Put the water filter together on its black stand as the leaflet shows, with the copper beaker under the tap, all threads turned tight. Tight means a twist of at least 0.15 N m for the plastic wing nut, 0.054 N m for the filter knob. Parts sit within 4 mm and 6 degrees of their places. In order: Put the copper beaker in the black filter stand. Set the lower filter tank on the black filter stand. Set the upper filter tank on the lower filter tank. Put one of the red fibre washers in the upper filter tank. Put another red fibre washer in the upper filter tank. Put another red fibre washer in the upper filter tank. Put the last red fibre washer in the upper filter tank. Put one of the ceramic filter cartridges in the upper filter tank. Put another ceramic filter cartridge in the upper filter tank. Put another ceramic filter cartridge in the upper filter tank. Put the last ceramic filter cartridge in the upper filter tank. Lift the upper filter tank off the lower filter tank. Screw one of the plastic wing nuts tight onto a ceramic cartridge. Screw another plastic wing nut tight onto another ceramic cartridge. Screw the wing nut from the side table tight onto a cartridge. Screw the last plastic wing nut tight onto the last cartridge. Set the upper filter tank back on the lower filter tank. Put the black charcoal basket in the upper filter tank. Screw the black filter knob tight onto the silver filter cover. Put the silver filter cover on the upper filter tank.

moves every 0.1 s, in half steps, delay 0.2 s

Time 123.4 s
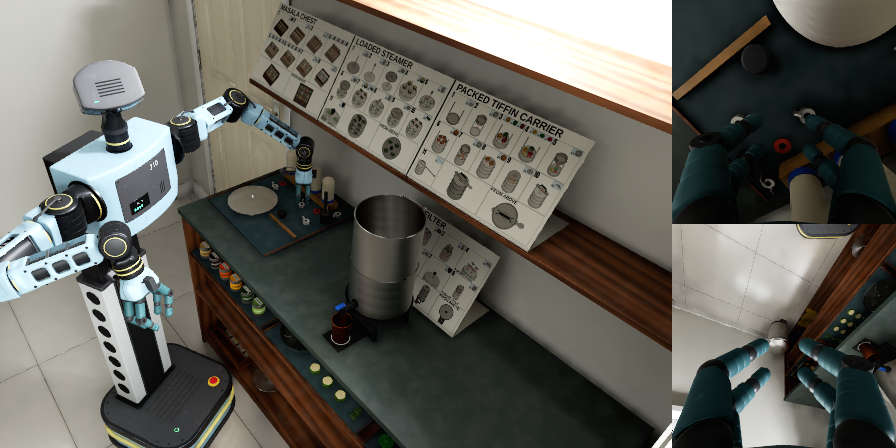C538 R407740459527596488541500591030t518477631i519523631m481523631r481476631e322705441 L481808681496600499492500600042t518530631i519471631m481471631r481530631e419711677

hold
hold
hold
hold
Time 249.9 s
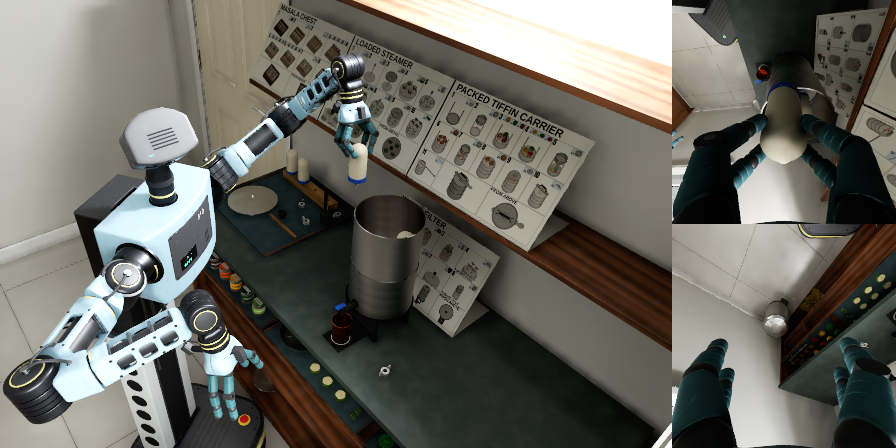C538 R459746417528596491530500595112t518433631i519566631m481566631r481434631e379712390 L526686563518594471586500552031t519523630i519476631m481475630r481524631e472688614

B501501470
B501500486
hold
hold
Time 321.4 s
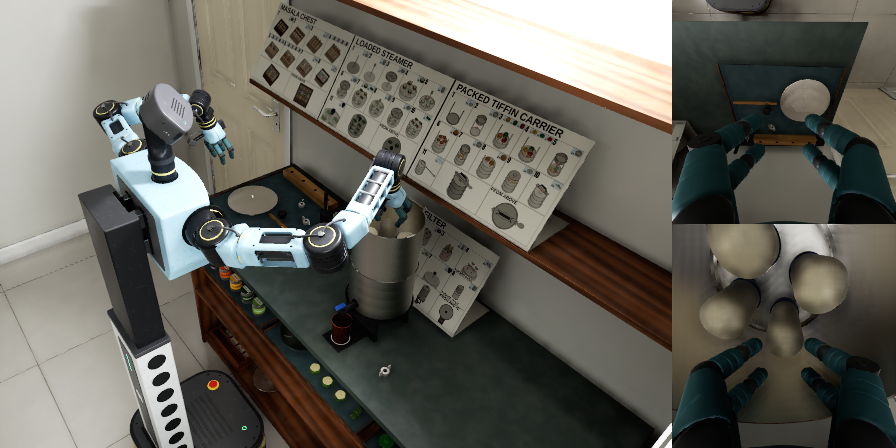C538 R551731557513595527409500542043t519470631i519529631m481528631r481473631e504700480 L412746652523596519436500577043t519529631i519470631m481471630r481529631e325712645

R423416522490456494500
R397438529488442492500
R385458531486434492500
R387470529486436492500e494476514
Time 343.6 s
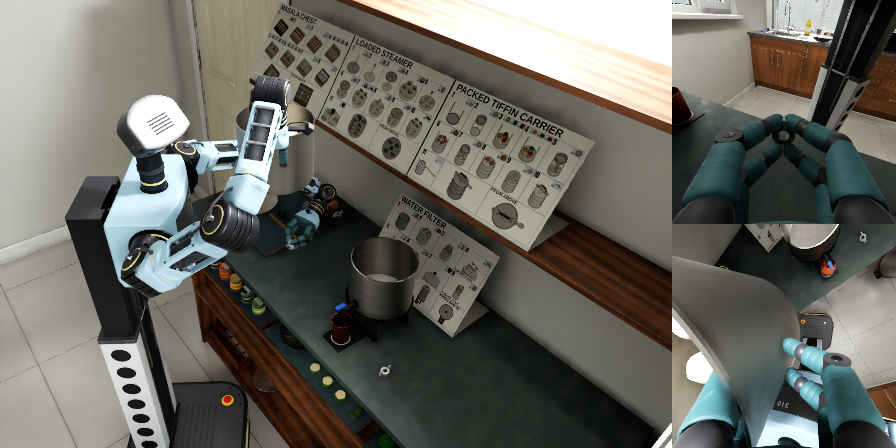C538 R472676532499596529508529405000t519493630i519506630m481507630r481494630e454669458 L476791588451531419414494550000t519507630i519493631m481492630r481506631e436735637

L460388375425518534500
L461384387425516538500
L463382397427516540500
L469372407423516548500
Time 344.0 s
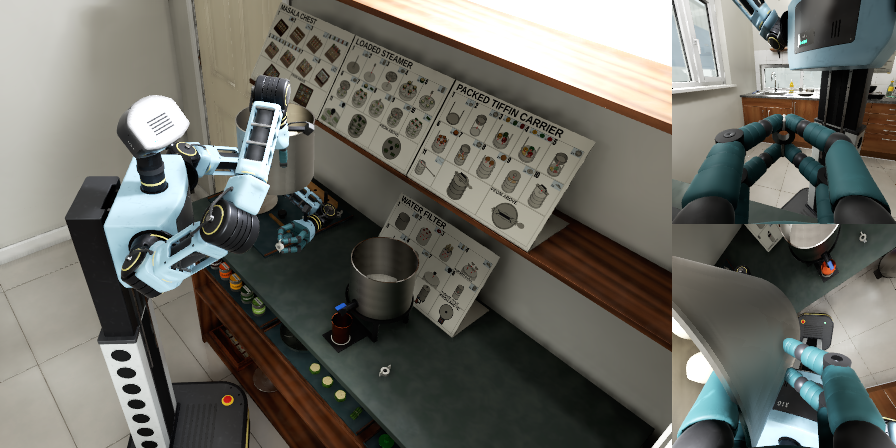C538 R472676532499596529508529405000t519493630i519506630m481507630r481494630e454670458 L470773566440488421420502560000t519507630i519493630m481492630r481506631e440740632

L472364413420518556500
L480356421416520570500
L490352430416522580500
L504358438419526590500
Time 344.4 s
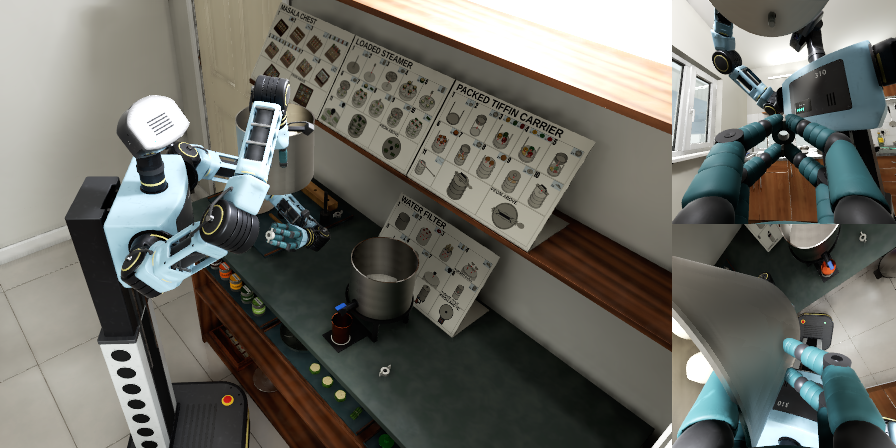C538 R472676532499596529508529405000t519493630i519506630m481507630r481494630e454670458 L466750552443441443425509566000t519507630i519493630m481492630r481506631e441747625

L514370446429528592500e492552436
L517396458446526582500e491542448
L517422470462522565500
L511448482479514541500
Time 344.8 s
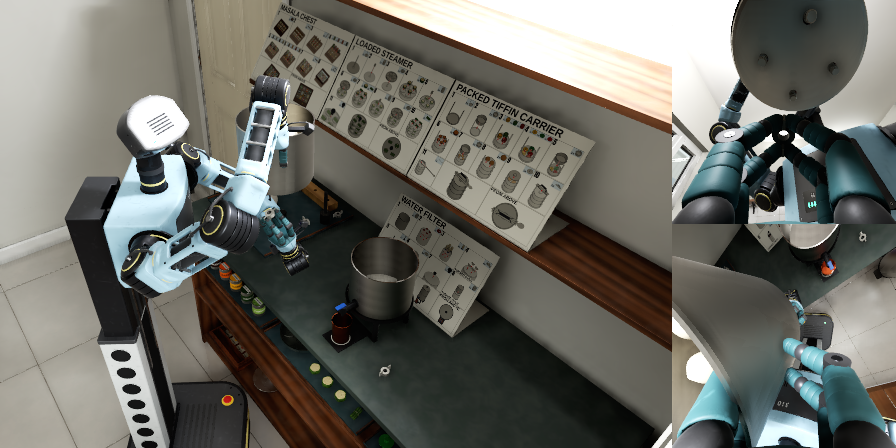C538 R472676532499596529508529405000t519493630i519506630m481507630r481494630e454670458 L467726542477404486433505574000t519507630i519493630m481492630r481506631e441757614

L504468490
L500482496
hold
L496496500500500502500
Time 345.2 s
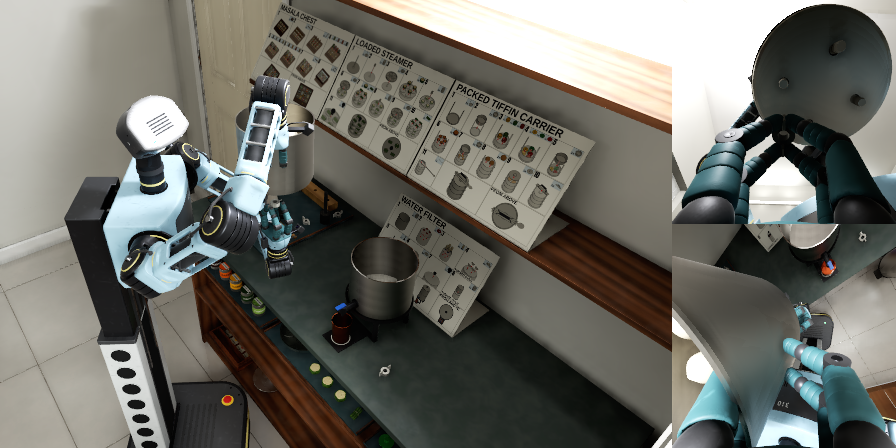C538 R472676532499596529508529405000t519493630i519506630m481507630r481494630e454670458 L470717540499400499438500579000t519507630i519493630m481492630r481506631e440760609

hold
hold
hold
hold
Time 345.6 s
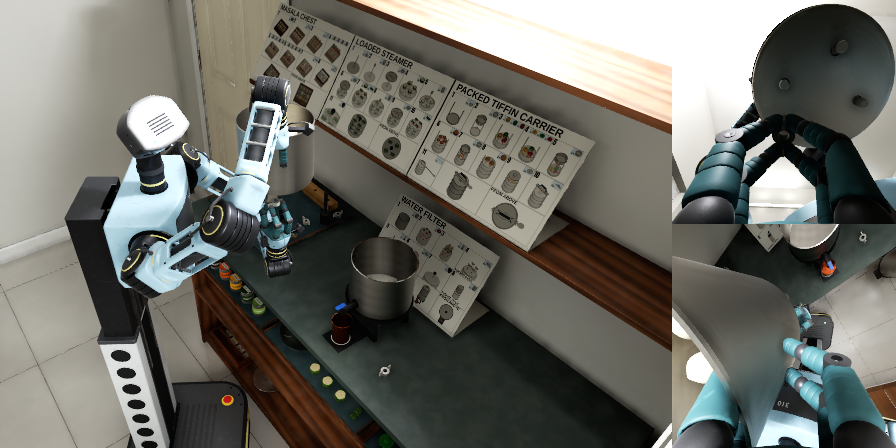C538 R472676532499596529508529405000t519493630i519506630m481507630r481494630e454670458 L470716540500400500438500579000t519507630i519493630m481492630r481506631e440760610

hold
L496502500
L496502502
hold
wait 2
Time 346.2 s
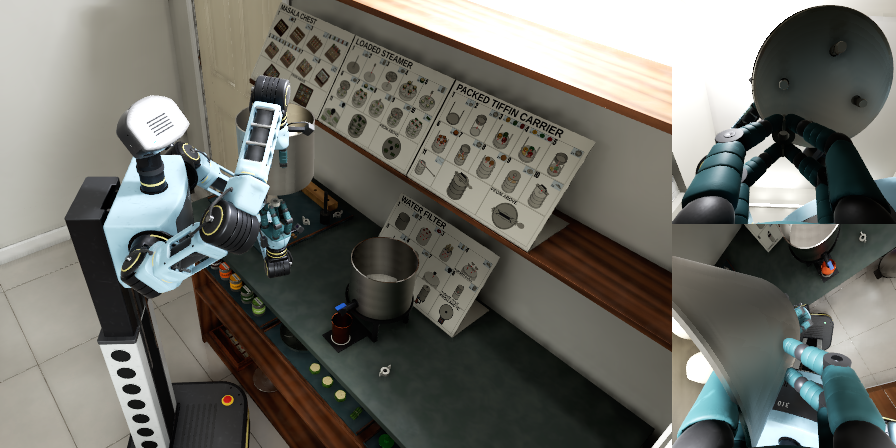C538 R472676532499596529508529405000t519493630i519506630m481507630r481494630e454670458 L470717540500400500438499579000t519507630i519493630m481492630r481506631e440760610

hold
L496498498e518482499
Le532464501
Le542450501
Le540450499
hold
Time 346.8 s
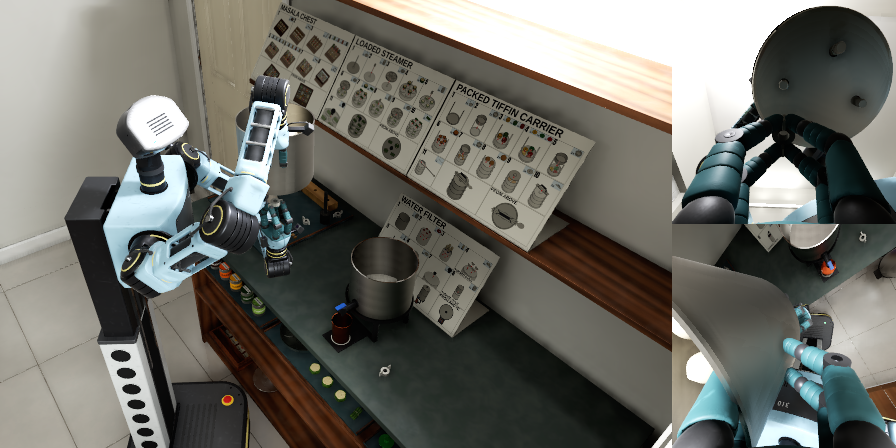C538 R472676532499596529508529405000t519493630i519506630m481507630r481494630e454670458 L470717540500400500439500579000t519507630i519493630m481492630r481506631e442758610

hold
hold
hold
L502496504
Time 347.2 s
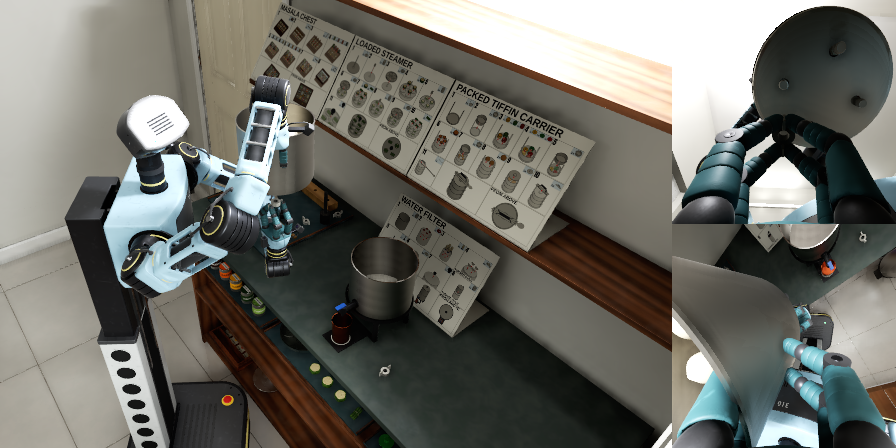C538 R472676532499596529508529405000t519493630i519506630m481507630r481494630e454670458 L470717540500400500438499579000t519507630i519493630m481492630r481506631e446752610

L510496510
L521492519
L533490527
L539486533
Rt500523486i499461468m499459461r499540463 L539484533
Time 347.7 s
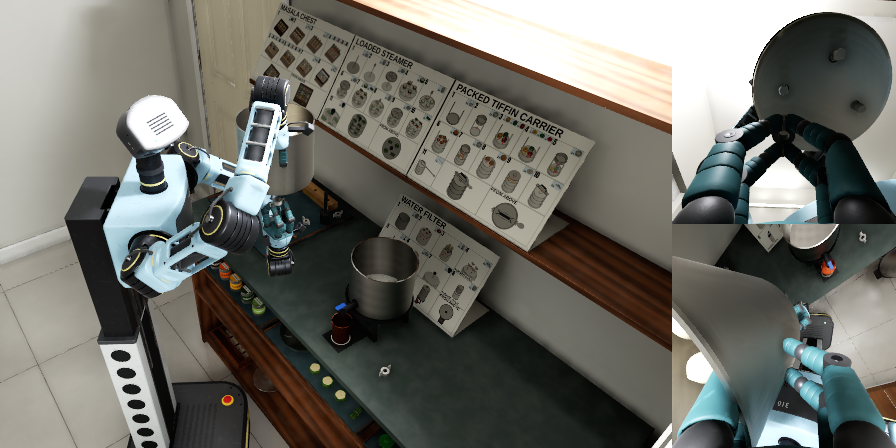C538 R472676532499596529508529405000t519493630i519506630m481507630r481494630e454670458 L472716542500400499438499579000t519507630i519493630m481492630r481506631e447751611

L529482525
L518482517
L506484506
L500486500
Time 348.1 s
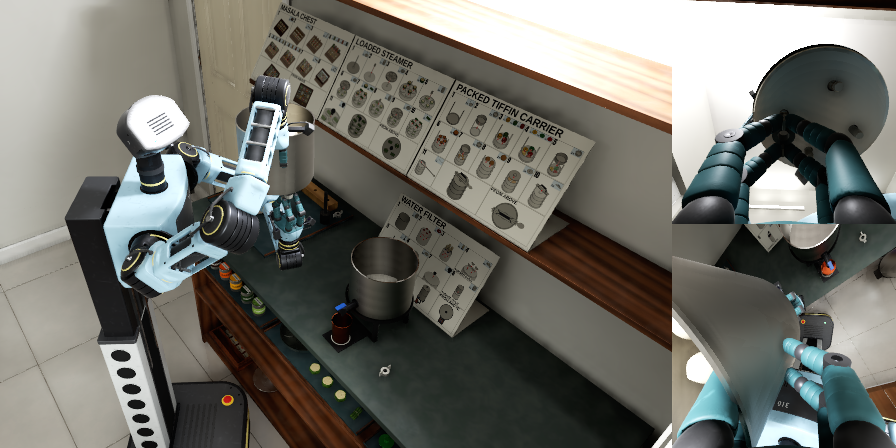C538 R472676532499596529508529405000t519493630i519506630m481507630r481494630e454670458 L479714547500400499438500579000t519507630i519493630m481492630r481506631e447749614

L496488498
hold
hold
hold
